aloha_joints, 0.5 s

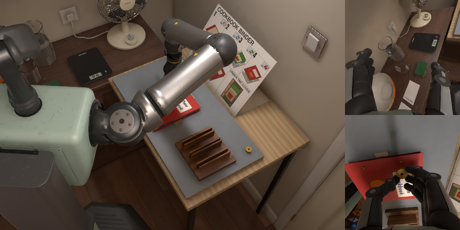R joints 116 51 -131 103 -67 11 -162, 517 -345 98, 0 0 -100, 49 -87 0, 9, tips 0 -14 145, 23 15 147, 0 13 146, -23 9 146. L joints 146 -12 133 143 70 -25 -167, 517 291 287, 79 -19 -58, -50 -75 -43, 126, tips 0 76 145, 23 -74 147, 0 -74 147, -23 -74 147. Torso joints 753. Base. Camera -448 -402 1195, 59 4 -81, 6 -100 0
[2.542, -0.201, 2.313, 2.501, 1.225, -0.433, -2.916, 1.00, 0.000, 0.076, 0.145, 0.023, -0.074, 0.147, 0.000, -0.074, 0.147, -0.023, -0.074, 0.147, 2.021, 0.892, -2.286, 1.790, -1.165, 0.197, -2.819, 0.07, 0.000, -0.014, 0.145, 0.023, 0.015, 0.147, 0.000, 0.013, 0.146, -0.023, 0.009, 0.146, 0.753, 0.000, 0.000, 0.000]

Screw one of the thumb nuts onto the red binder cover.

[2.541, -0.201, 2.313, 2.500, 1.225, -0.433, -2.915, 1.00, 0.000, 0.076, 0.145, 0.023, -0.074, 0.147, 0.000, -0.074, 0.147, -0.023, -0.074, 0.147, 1.992, 0.867, -2.279, 1.761, -1.142, 0.191, -2.816, 0.00, 0.000, -0.011, 0.144, 0.023, 0.010, 0.145, 0.000, 0.012, 0.145, -0.023, 0.009, 0.146, 0.753, 0.000, 0.000, 0.000]
